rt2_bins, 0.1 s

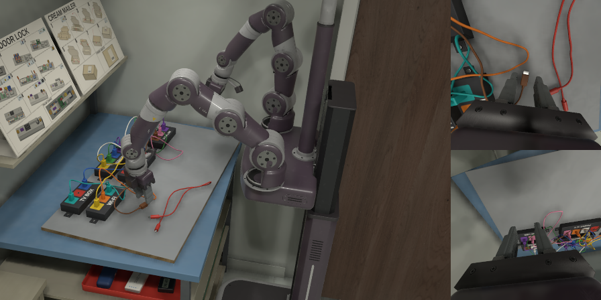R 335 -259 208, 25 -2 -97, 8 100 0, 36. L 461 192 59, -10 -19 -98, -89 45 0, 36. Base. Camera -17 1504 1074, 13 -85 -51, -98 -19 6

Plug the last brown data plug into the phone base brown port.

0 128 128 128 128 128 128 158 127 124 124 131 126 126 187 128 128 128
